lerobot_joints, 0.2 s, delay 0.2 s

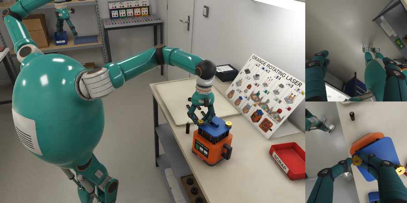R joints 98 31 98 108 83 97 108, 220 -596 181, 0 0 -100, 68 -73 -1, 16, tips 0 -17 145, 12 16 146, -12 16 146. L joints 129 94 -79 114 -51 111 -36, 300 300 391, 0 0 -100, 0 -100 0, 126, tips 0 75 145, 12 -74 147, -12 -74 147. Torso joints 484. Base. Camera -486 -869 772, 67 49 -55, 57 -82 -3
{"right_j1.pos": 98.3, "right_j2.pos": 30.9, "right_j3.pos": 98.0, "right_j4.pos": 107.6, "right_j5.pos": 83.1, "right_j6.pos": 97.0, "right_j7.pos": 108.2, "right_grip.pos": 13, "right_thumb_x.pos": 0.0, "right_thumb_y.pos": -17.0, "right_thumb_z.pos": 145.1, "right_index_x.pos": 11.5, "right_index_y.pos": 15.8, "right_index_z.pos": 145.8, "right_middle_x.pos": -11.5, "right_middle_y.pos": 16.3, "right_middle_z.pos": 146.0, "left_j1.pos": 128.9, "left_j2.pos": 93.9, "left_j3.pos": -79.0, "left_j4.pos": 113.6, "left_j5.pos": -51.0, "left_j6.pos": 110.6, "left_j7.pos": -36.2, "left_grip.pos": 100, "left_thumb_x.pos": 0.0, "left_thumb_y.pos": 75.1, "left_thumb_z.pos": 145.4, "left_index_x.pos": 11.5, "left_index_y.pos": -74.1, "left_index_z.pos": 146.5, "left_middle_x.pos": -11.5, "left_middle_y.pos": -74.1, "left_middle_z.pos": 146.5, "t1.pos": 483.9, "forward.pos": 0.0, "left.pos": 0.0, "turn_left.pos": 0.0}

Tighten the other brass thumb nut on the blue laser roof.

{"right_j1.pos": 98.4, "right_j2.pos": 30.9, "right_j3.pos": 98.0, "right_j4.pos": 107.6, "right_j5.pos": 83.0, "right_j6.pos": 96.8, "right_j7.pos": 106.0, "right_grip.pos": 16, "right_thumb_x.pos": 0.0, "right_thumb_y.pos": -20.1, "right_thumb_z.pos": 145.3, "right_index_x.pos": 11.5, "right_index_y.pos": 18.9, "right_index_z.pos": 145.9, "right_middle_x.pos": -11.5, "right_middle_y.pos": 19.1, "right_middle_z.pos": 146.0, "left_j1.pos": 128.9, "left_j2.pos": 93.9, "left_j3.pos": -79.0, "left_j4.pos": 113.6, "left_j5.pos": -51.0, "left_j6.pos": 110.6, "left_j7.pos": -36.2, "left_grip.pos": 100, "left_thumb_x.pos": 0.0, "left_thumb_y.pos": 75.1, "left_thumb_z.pos": 145.4, "left_index_x.pos": 11.5, "left_index_y.pos": -74.1, "left_index_z.pos": 146.5, "left_middle_x.pos": -11.5, "left_middle_y.pos": -74.1, "left_middle_z.pos": 146.5, "t1.pos": 484.0, "forward.pos": -0.2, "left.pos": 0.0, "turn_left.pos": 0.0}
